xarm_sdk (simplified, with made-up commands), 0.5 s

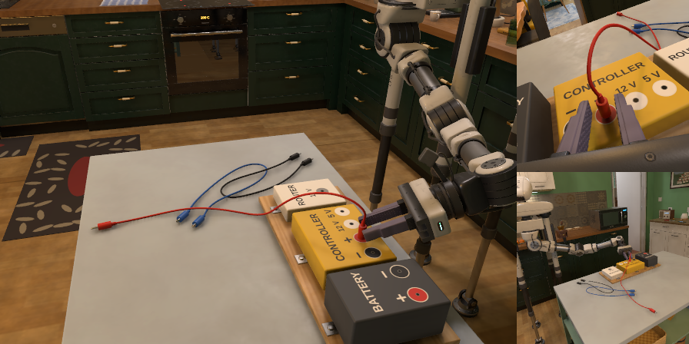R 632 605 83, 87 -25 -41, -28 -96 0, 29. Base. Camera 986 1152 544, -24 -84 -49, -96 27 0
arm.set_servo_cartesian([631.6, 605.0, 82.8, -179.4, -65.6, -16.7])
arm.set_gripper_position(220)
base.move(0.0, 0.0, 0.0)

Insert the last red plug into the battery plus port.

arm.set_servo_cartesian([610.0, 611.7, 100.6, -174.1, -65.0, -23.5])
base.move(0.1, 0.0, 0.0)
